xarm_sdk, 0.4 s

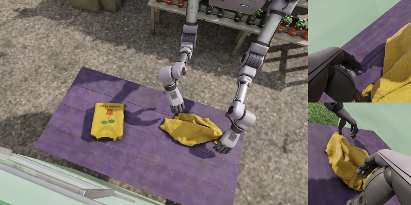R 569 -109 108, -11 13 -99, 77 64 0, 58, tips 15 10 124, 24 83 126, 5 83 125, -14 83 122, -36 84 110. L 698 178 29, 14 -13 -98, -96 24 -17, 53, tips 15 -13 125, 24 -81 126, 5 -80 125, -14 -80 122, -35 -80 110. Base. Camera 1053 -103 1138, -39 -13 -91, -33 94 1
right.set_servo_cartesian([569.2, -108.6, 107.8, -179.9, -9.9, 130.0])
right.set_gripper_position(511)
right.move_thumb(15.3, 10.5, 124.4)
right.move_index(23.7, 82.8, 125.7)
right.move_middle(5.0, 83.5, 125.4)
right.move_ring(-14.0, 83.1, 121.8)
right.move_little(-35.7, 83.7, 109.8)
left.set_servo_cartesian([698.0, 177.7, 28.7, -170.1, -5.2, -104.8])
left.set_gripper_position(467)
left.move_thumb(15.0, -12.6, 124.6)
left.move_index(23.5, -80.5, 125.7)
left.move_middle(5.0, -80.2, 125.5)
left.move_ring(-13.8, -80.5, 121.5)
left.move_little(-35.1, -80.4, 109.7)
base.move(0.0, 0.0, 0.0)

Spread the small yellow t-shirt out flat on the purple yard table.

right.set_servo_cartesian([569.1, -108.8, 107.9, -179.9, -9.9, 130.0])
right.set_gripper_position(513)
right.move_thumb(15.3, 9.8, 124.3)
right.move_index(23.8, 82.6, 125.7)
right.move_middle(5.0, 83.3, 125.3)
right.move_ring(-14.4, 83.6, 121.7)
right.move_little(-35.5, 83.6, 109.8)
left.set_servo_cartesian([700.2, 178.4, 42.2, -170.1, -5.2, -104.8])
left.set_gripper_position(459)
left.move_thumb(14.9, -12.9, 124.6)
left.move_index(23.7, -80.4, 125.7)
left.move_middle(5.0, -79.6, 125.9)
left.move_ring(-13.4, -80.6, 121.5)
left.move_little(-35.0, -80.6, 109.6)
